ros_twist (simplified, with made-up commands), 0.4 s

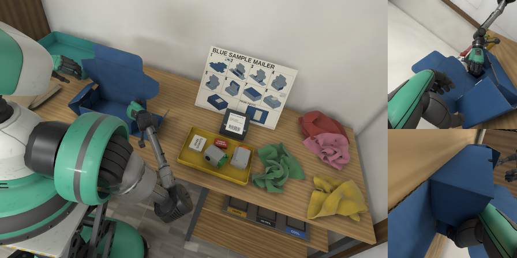R 540 -133 38, 85 -13 -52, 12 99 -5, 0, tips 14 40 124, 22 53 125, 4 52 125, -12 50 121, -27 49 109. L 527 164 155, 31 -52 -80, 0 84 -55, 56, tips 15 -12 124, 21 -82 126, 4 -83 125, -13 -83 122, -28 -85 109. Base. Camera -229 -397 854, 67 1 -75, 17 -98 14

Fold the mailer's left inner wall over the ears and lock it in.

right_twist: {linear: {x: 0.000, y: 0.000, z: 0.000}, angular: {x: 0.00, y: 0.00, z: 0.00}}
right_gripper: {position: 0.000}
right_thumb: {thumb_x: 0.000, thumb_y: 0.000, thumb_z: 0.000}
right_index: {index_x: 0.000, index_y: 0.000, index_z: 0.000}
right_middle: {middle_x: 0.000, middle_y: 0.000, middle_z: 0.000}
right_ring: {ring_x: 0.000, ring_y: 0.000, ring_z: 0.000}
right_little: {little_x: 0.000, little_y: 0.000, little_z: 0.000}
left_twist: {linear: {x: 0.049, y: 0.092, z: -0.070}, angular: {x: -0.48, y: -0.04, z: -0.22}}
left_gripper: {position: 0.056}
left_thumb: {thumb_x: 0.000, thumb_y: 0.000, thumb_z: 0.000}
left_index: {index_x: 0.000, index_y: 0.000, index_z: 0.000}
left_middle: {middle_x: 0.000, middle_y: 0.000, middle_z: 0.000}
left_ring: {ring_x: 0.000, ring_y: 0.000, ring_z: 0.000}
left_little: {little_x: 0.000, little_y: 0.000, little_z: 0.000}
cmd_vel: {linear: {x: 0.000, y: 0.000}, angular: {z: 0.000}}
